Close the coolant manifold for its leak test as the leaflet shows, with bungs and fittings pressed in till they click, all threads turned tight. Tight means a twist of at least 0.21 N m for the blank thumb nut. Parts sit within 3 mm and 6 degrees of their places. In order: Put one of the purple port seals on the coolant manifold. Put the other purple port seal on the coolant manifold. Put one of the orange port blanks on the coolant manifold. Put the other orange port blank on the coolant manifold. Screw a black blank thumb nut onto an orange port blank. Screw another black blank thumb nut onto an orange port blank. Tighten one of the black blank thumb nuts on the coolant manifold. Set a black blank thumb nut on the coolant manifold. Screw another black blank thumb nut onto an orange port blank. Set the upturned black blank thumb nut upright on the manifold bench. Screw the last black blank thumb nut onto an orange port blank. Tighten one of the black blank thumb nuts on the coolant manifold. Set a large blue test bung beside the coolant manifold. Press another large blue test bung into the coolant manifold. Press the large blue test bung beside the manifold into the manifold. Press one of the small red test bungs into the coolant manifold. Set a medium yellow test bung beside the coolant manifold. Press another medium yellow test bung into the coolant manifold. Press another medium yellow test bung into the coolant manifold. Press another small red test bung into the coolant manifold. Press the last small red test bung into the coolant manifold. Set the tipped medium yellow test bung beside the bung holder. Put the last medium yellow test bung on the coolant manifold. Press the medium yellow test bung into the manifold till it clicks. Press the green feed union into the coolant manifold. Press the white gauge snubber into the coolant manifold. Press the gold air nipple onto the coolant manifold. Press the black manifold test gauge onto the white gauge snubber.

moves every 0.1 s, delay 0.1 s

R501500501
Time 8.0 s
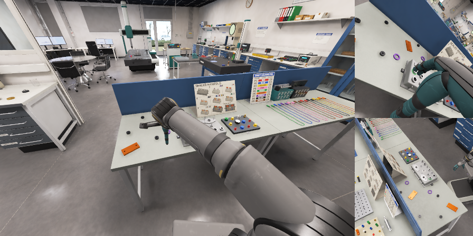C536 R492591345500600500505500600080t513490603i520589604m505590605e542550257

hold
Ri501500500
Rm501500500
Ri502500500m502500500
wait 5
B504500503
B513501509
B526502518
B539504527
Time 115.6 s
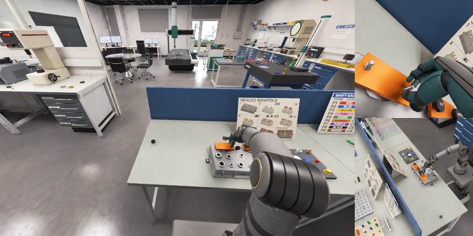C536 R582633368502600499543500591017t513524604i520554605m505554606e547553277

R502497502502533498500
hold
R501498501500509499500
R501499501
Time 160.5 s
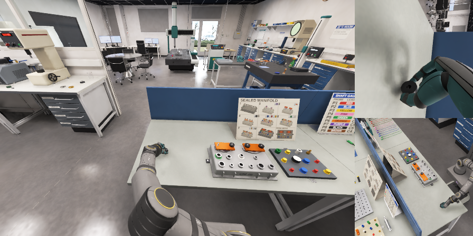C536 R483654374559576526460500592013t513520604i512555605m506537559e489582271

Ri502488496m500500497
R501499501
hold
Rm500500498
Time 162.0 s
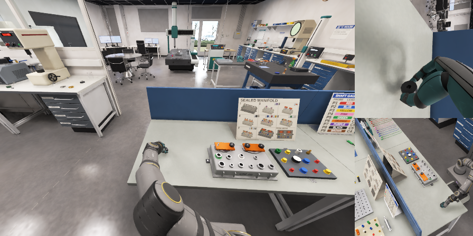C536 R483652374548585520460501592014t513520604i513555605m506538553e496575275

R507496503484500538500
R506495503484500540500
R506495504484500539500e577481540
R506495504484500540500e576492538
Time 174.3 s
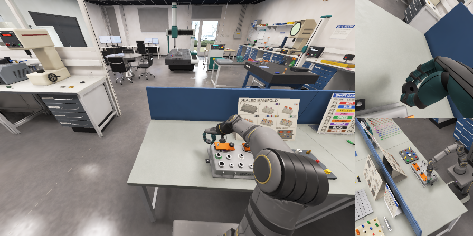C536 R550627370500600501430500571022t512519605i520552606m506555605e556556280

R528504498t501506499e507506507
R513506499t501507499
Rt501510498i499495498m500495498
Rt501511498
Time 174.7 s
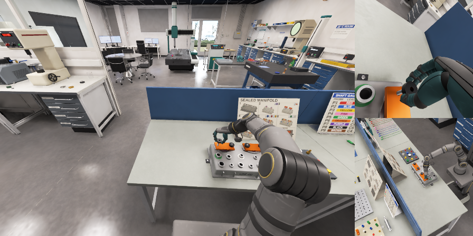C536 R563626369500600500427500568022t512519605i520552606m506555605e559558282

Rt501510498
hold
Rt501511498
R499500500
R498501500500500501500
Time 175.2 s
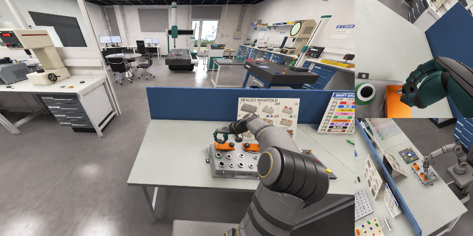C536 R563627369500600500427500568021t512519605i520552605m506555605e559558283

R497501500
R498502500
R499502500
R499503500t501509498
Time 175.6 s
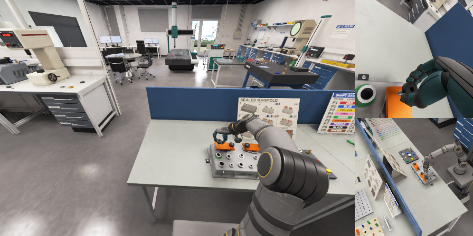C536 R562627369499600500427500568021t512520605i520552605m506555605e559558283

R500504500i500496499
R500504500
R500503500
Rt501508499m499496499
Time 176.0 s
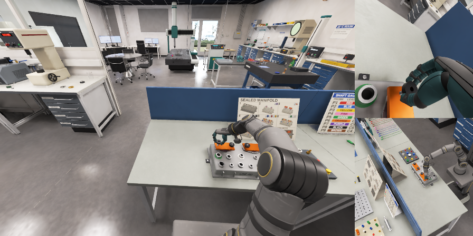C536 R562628368499600500427500568021t512519605i521552605m506555605e559558283

Rt500506499i499497500m499497499
hold
Rm500497499
Rt500505499i499497499m500498499
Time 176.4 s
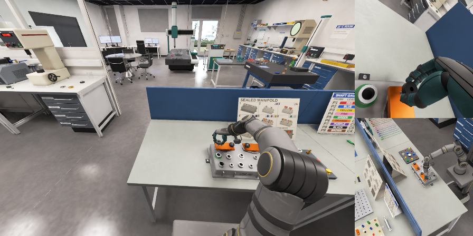C536 R562629368499600500427500568021t512519605i520552606m505555605e560558283

R501501500
R501503500t500504499i500498499
R501506500
R500508500t501505499
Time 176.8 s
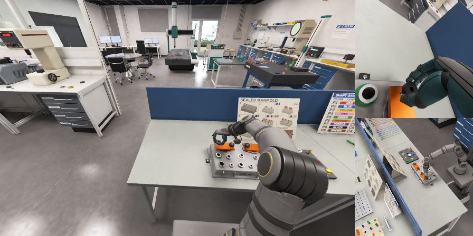C536 R562629368499600500426500568022t512519605i520552606m505555605e560558283

R500508500t501508499i499496499m500496499
R500506500t501510498i499495498m500495498
R500504500500504500500t501511498
R500502501500512500500t501509498
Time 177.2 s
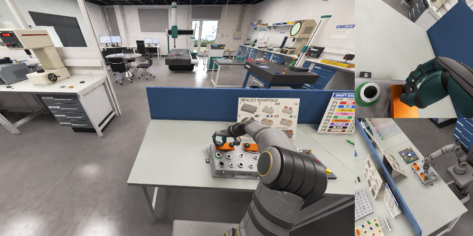C536 R562632368499600500427500568021t512519605i520552605m505555605e560558283

R500500501500525500500i499496499
R500500501500540500500t501510498
R501500501500552500500t501512497i499495499m500495498
R501501501500559500500
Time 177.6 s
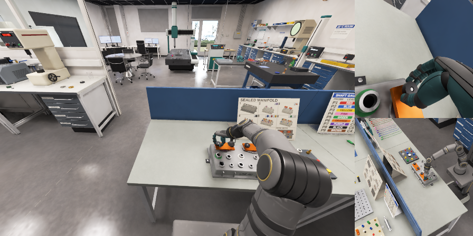C536 R562632369499600500449500586021t512520604i520552605m505555605e557556280

R502501501500558499500t502513497i499494498m500494498
R501500502501554499500t502513497i498493498m500492497e472494489
R501500502501550500500
R501500501501546500500
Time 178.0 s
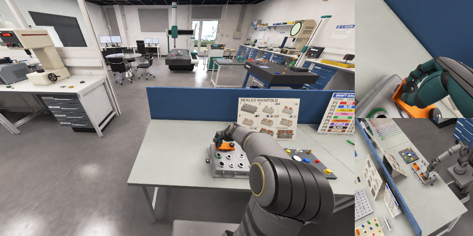C536 R562632369499600500516500599020t512521604i520552606m506556605e546552274

R502500501501542500500e478501505
R502500501501532499500
hold
R502500500500509498500t503511498m499493498
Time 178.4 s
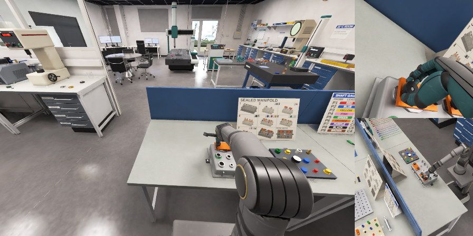C536 R562632369498600501550500587020t511521604i520552606m506556605e541552274

hold
R501500500
Rt502510498i499495498m500494498
Rm500495498
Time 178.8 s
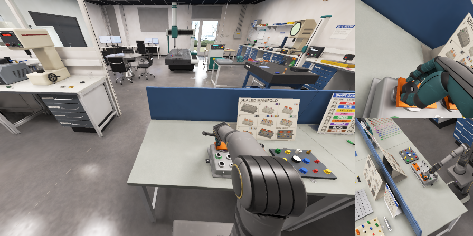C536 R562632370500600501554499584020t513520604i520552606m505555605e540553275

R501500500t501506499i500497499m500497499
R501500501t500501500i500499500m500499500
R502500503500499500500t500499500i500501500m500501500
R501499508500497500500t500499500m500501500
R500499513500494500500t500499500i500502500m500502500
R499499517500492500500t500499500i500503500m500503500
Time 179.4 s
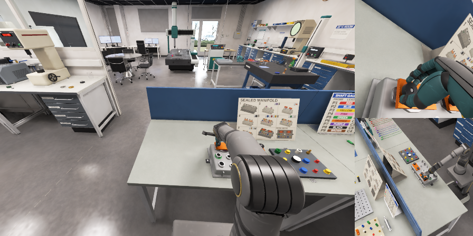C536 R563632371500600501553499585026t512516605i520553605m505556605e540553276

R499500519500491500500t501499499i500508500m500505500
R503500519500491500500t502503499i500508500
R508500517500491500500t501506499
R515499513500491500500t500509499i500502500
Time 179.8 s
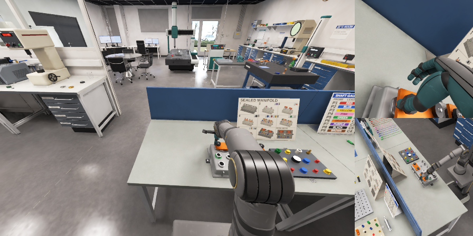C536 R562632377500600500544500590040t515509604i520561605m505561605e541555281

R519499507500491500500t498510499
R520500498500491500500t495509499
R517501490500490500500t492505500
R510501484500490500500t491500500
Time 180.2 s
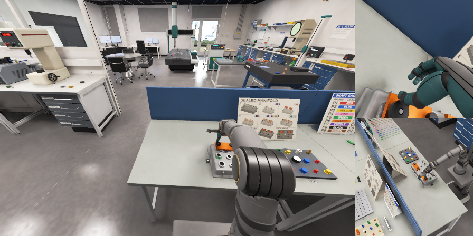C536 R567632378500600500536500593027t518522603i520562605m505561605e543555282

R503501482500490500500t492495501
R495501483500491500500t494492501
R490500486500491500500t497490502
R486500491500491500500t500490502
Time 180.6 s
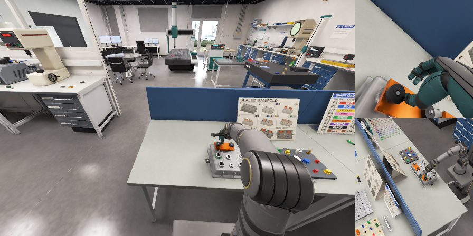C536 R568632373500600500526500597027t508522603i520562605m505561605e546554278

R484500496500491500500t503491501
R483500501500491500500t505493501
R483500505500491500500t507496501
R485500510500491500500t508499501
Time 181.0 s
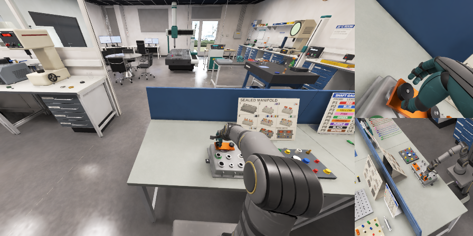C536 R563632371500600500516500599038t507511604i520562605m505561605e546553275

R489500514500491500500t508503500
R495500517500491500500t506505500
R501500517500491500500t503506499
R509500516500491500500t500507499
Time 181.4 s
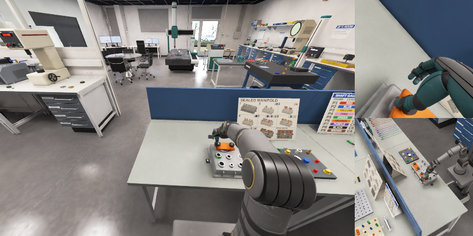C536 R559632375500600500506500600039t516510605i520562605m505561605e547554278

R514500511500491500500t498506499
R518500504500491500500t496505499
R519500497500491500500t493504500
R516501490500491501500t492499500
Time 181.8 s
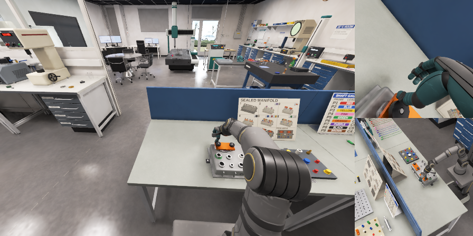C536 R563632379501600500497500600029t520520603i520562605m505561605e550555282

R511501484500491501500t490495501
R503501481500490500500t492491501
R496501482500490500500t494488502
R490501485500490500500t499488502
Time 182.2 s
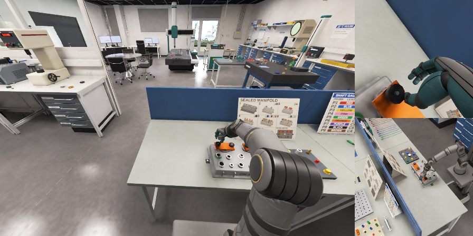C536 R566632374500600500486500599027t509522603i520562605m505561605e552555280

R487501489500491500500t502489501
R484500494500491500500t504493501
R484500498500491500500t505497500
R484500503499491500500t505500500
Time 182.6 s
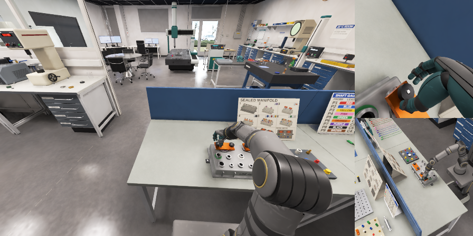C536 R561632371501600501475500597040t509508605i520562605m505561605e552554277

R486500508500491501500t505503500
R489500513500491500500t503504500
R494500516500491501500t502507500
R501500518500491500500t501509500
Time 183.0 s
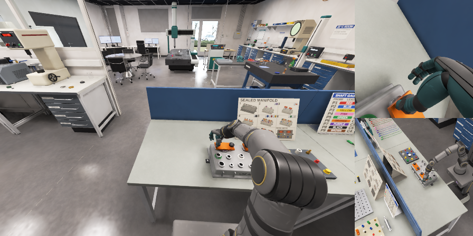C536 R557632373500600500466500594042t515507605i520562605m505561605e553555279

R508500517500492500500t499511500
R516500512501491500500t496510500
R520500505501491500500t493508499
R520501496500491500500t491503500
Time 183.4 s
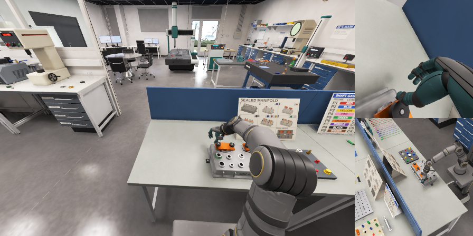C536 R559632378500600500456500590026t519522604i520562605m505561605e556558284

R517501490500491500500t490497500
R511501485500491500500t492492501
R504501482500491500500t495489501
R497501482500491500500t499488501
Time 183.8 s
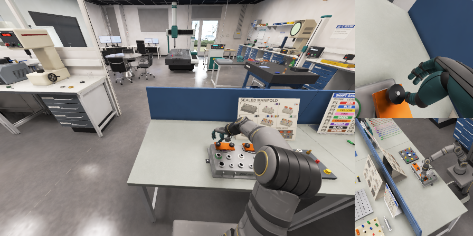C536 R563632374500600501448500585026t507523603i520562605m505561605e558558283

R492501484500491500500t502489501
R489500488500491500500t505491501
R486500492499491500500t507495501
R483500497499491500500t508498501
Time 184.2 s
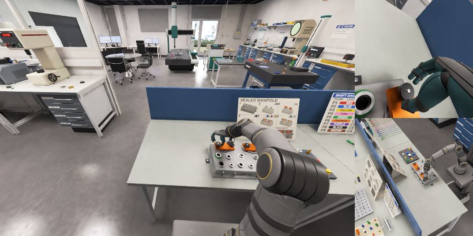C536 R561633371500600501440500580039t507510604i520562605m505561605e558557282

R483500501500491500500t507502500
R485500507500491501500t505505500
R488500512500491500500t503508500
R495500517500491500500t501507500
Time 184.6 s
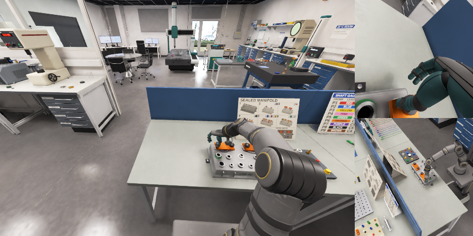C536 R556632371500600500433500574040t516509605i520562605m505561605e558557282

R501500518500491500500t498508500
R509500516500491500500t495508499
R516501511500491500500
R520501503500491500500t491501500
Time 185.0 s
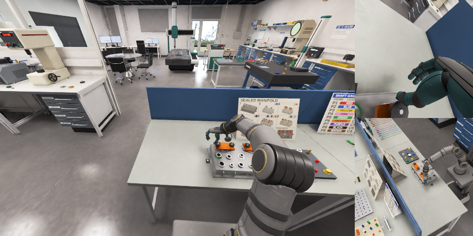C536 R555632376500600500426500567029t519520604i520562605m505561605e560560288

R520501496500491500500t491497500
R517501489500491500500t493493501
R512502484500491500500t496490501
R506501482500491500500t499488501
